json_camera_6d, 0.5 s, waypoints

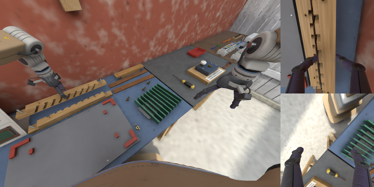R 330 35 417, 0 65 76, -94 -25 21, 126, tips 0 -74 146, 0 74 147. L -453 1 564, 0 65 76, -58 -62 53, 38, tips 0 27 145, 0 -28 146. Base. Camera 531, 0 -65 -76
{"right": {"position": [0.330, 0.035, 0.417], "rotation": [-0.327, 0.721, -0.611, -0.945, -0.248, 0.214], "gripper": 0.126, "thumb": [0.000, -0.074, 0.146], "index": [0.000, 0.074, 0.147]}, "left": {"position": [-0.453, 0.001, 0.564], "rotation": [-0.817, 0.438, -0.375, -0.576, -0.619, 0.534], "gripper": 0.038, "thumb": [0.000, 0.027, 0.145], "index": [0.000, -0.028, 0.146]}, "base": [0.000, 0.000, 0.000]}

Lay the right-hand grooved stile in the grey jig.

{"right": {"position": [0.330, 0.035, 0.417], "rotation": [-0.327, 0.721, -0.611, -0.945, -0.248, 0.214], "gripper": 0.126, "thumb": [0.000, -0.074, 0.146], "index": [0.000, 0.074, 0.147]}, "left": {"position": [-0.392, 0.118, 0.467], "rotation": [-0.822, 0.432, -0.370, -0.569, -0.622, 0.537], "gripper": 0.024, "thumb": [0.000, 0.004, 0.136], "index": [0.000, 0.008, 0.131]}, "base": [0.000, 0.000, 0.000]}
